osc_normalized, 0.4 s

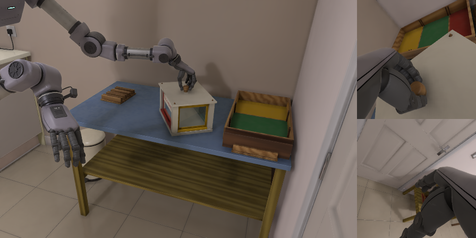R 420 -295 225, -2 -20 -98, 80 -59 11, 96, tips 15 -12 123, 26 105 124, 5 106 125, -16 106 122, -40 102 103. L 683 383 187, 0 1 -100, -91 -41 0, 25, tips 15 -25 125, 22 -65 125, 5 -66 125, -12 -60 122, -31 -61 109. Base. Camera 787 -886 673, -10 88 -46, 99 13 4

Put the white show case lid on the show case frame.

[0.000, 0.000, 0.000, 0.000, 0.000, 0.000, -1.00, 0.000, 0.000, 0.000, 0.000, 0.000, 0.000, 0.000, 0.000, 0.000, 0.000, 0.000, 0.000, 0.000, 0.000, 0.000, -0.001, 0.000, 0.003, 0.000, 0.000, 0.000, 0.15, 0.000, 0.038, -0.004, 0.008, -0.054, -0.001, 0.000, -0.051, 0.000, -0.007, -0.083, 0.000, -0.019, -0.074, 0.000, 0.000, 0.000, 0.000]
